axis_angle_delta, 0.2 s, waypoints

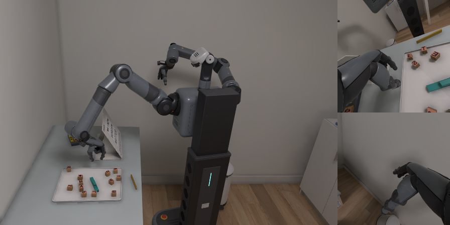R 498 85 331, 0 0 -100, 100 0 0, 96, tips 17 -13 122, 29 106 123, 6 107 125, -18 107 121. L 26 582 83, 0 0 -100, -33 94 0, 17, tips 16 -23 124, 26 -70 125, 6 -44 75, -13 -40 67. Base. Camera -1255 694 959, 85 -32 -42, -32 -94 8

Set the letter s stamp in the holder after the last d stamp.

right position: 0.0 0.0 0.0; rotation: 0.50 -0.87 0.06 0.1
left position: -3.6 -2.4 -1.1; rotation: 0.00 0.00 1.00 17.5; gripper: 1.8; thumb: 0.0 0.0 0.0; index: 0.0 0.0 0.0; middle: 0.0 0.0 0.0; ring: 0.0 0.0 -0.1
base: 0.0 0.0 0.0
